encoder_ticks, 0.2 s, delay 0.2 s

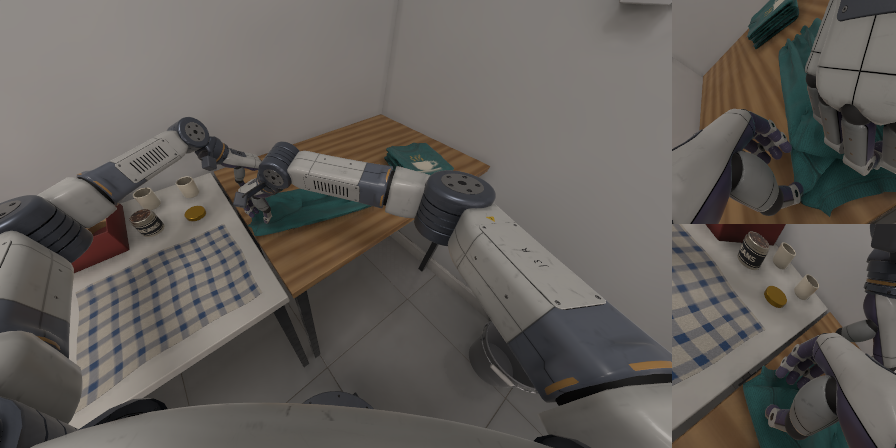R joints 83 -7 -88 67 73 -51 15, 546 247 68, 1 3 -100, 46 89 4, 33, tips 15 23 124, 21 71 126, 4 71 125, -13 72 122, -28 73 109. L joints 77 49 -75 67 107 -61 -45, 665 291 68, 2 -3 -100, -56 82 -4, 37, tips 15 -21 124, 21 -73 126, 4 -73 126, -12 -73 122, -27 -76 109. Torso joints 625. Base. Head 4 48. Camera 128 5 515, 67 5 -74, 7 -100 0
2988,1964,1044,2808,2882,1463,2214,33,15,23,124,21,71,126,4,71,125,-13,72,122,-28,73,109,2923,2604,1190,2816,3262,1351,1537,37,15,-21,124,21,-73,126,4,-73,126,-12,-73,122,-27,-76,109,625,0,0,2048,2093,2595

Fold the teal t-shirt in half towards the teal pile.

2959,1961,1032,2794,2865,1485,2203,35,15,22,124,21,72,126,4,72,125,-13,72,122,-27,74,109,2898,2569,1199,2765,3276,1338,1456,43,15,-18,124,21,-76,126,4,-76,126,-12,-77,122,-27,-78,109,626,0,0,2048,2093,2595
